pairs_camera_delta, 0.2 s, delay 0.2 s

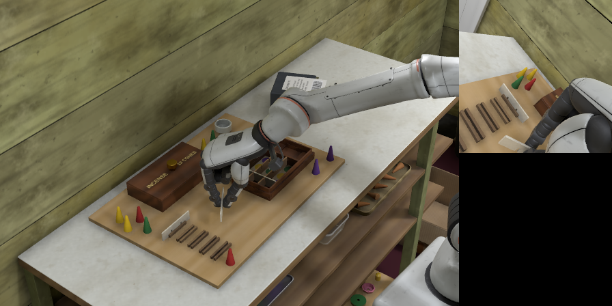R -17 106 1739, -6 78 62, -98 -17 12, 0, tips 21 56 177, 24 75 178, 9 64 90, -14 60 80, -31 60 72. Camera 1182, -2 -81 -59

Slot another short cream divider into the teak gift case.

position x=+21 y=-21 z=+21 rotation rx=-0.1 ry=-9.8 rz=-7.2 grip=+1 thumb thumb_x=+2 thumb_y=+14 thumb_z=-4 index index_x=+2 index_y=-15 index_z=-5 middle middle_x=+0 middle_y=+0 middle_z=-1 ring ring_x=+0 ring_y=+0 ring_z=+0 little little_x=+0 little_y=+0 little_z=+0
